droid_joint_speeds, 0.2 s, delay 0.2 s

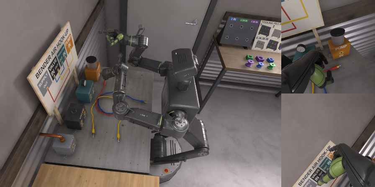R joints 75 27 -18 127 21 -95 118, 486 -163 1354, 74 67 5, 66 -74 11, 72, tips 15 -12 123, 15 105 124, 6 44 74, -10 40 66, -22 39 60. L joints 89 -8 -79 79 49 -79 98, 500 -218 1000, 3 -40 -92, -100 -6 -1, 12, tips 17 -28 106, 18 -66 108, 6 -43 74, -10 -40 66, -21 -39 60. Torso joints 361. Base. Camera 277 685 1911, -2 -64 -76, -99 -7 9

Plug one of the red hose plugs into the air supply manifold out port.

[0.01, -0.01, -0.01, 0.01, 0.00, -0.02, 0.00, 0.26, 0.000, 0.000, 0.000, 0.000, 0.000, 0.000, 0.000, 0.000, 0.000, 0.000, 0.000, 0.000, 0.000, 0.000, 0.000, 0.00, 0.01, 0.00, 0.03, 0.00, -0.01, 0.01, 0.87, 0.000, 0.000, 0.000, 0.000, 0.000, 0.000, 0.000, 0.000, 0.000, 0.000, 0.000, 0.000, 0.000, 0.000, 0.000, 0.000, 0.001, -0.002, 0.00]
